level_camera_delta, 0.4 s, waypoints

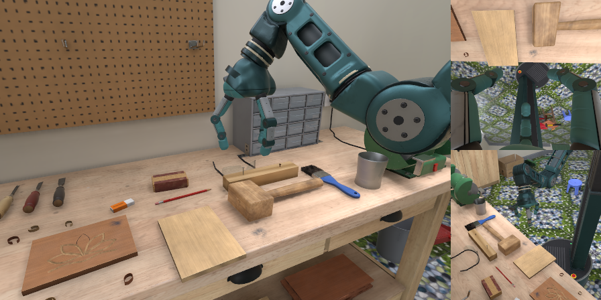R 50 176 490, 4 99 -11, 100 -4 -8, 86, tips 0 -53 153, 44 25 153, -44 25 153. Camera 409, 0 37 93, 100 1 0

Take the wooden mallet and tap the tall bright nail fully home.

R577473582502549494498t500503500i500500499m500500499
